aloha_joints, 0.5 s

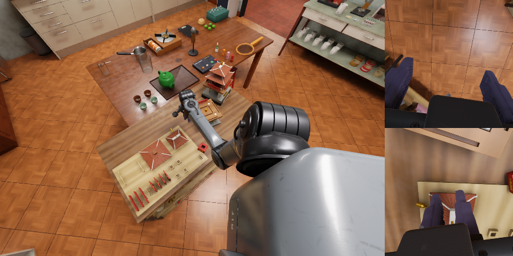R joints 3 6 50 88 11 -95 56, 298 -590 954, -1 0 -100, -89 46 0, 20. L joints -1 -4 43 111 -7 -108 -36, 321 480 1028, 0 0 -100, 0 -100 0, 94. Torso joints 655. Base. Head -80 60. Camera 172 -65 1772, 9 -49 -87, -98 -18 0
[-0.018, -0.068, 0.747, 1.934, -0.129, -1.876, -0.626, 1.00, 0.054, 0.099, 0.868, 1.539, 0.191, -1.650, 0.981, 0.21, 0.655, 0.000, 0.000, 0.000, -1.390, 1.049]

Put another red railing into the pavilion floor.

[-0.017, -0.069, 0.748, 1.934, -0.129, -1.877, -0.627, 1.00, -0.047, -0.022, 0.615, 1.691, 0.148, -1.645, 0.961, 0.21, 0.655, 0.000, 0.000, 0.000, -1.388, 1.050]
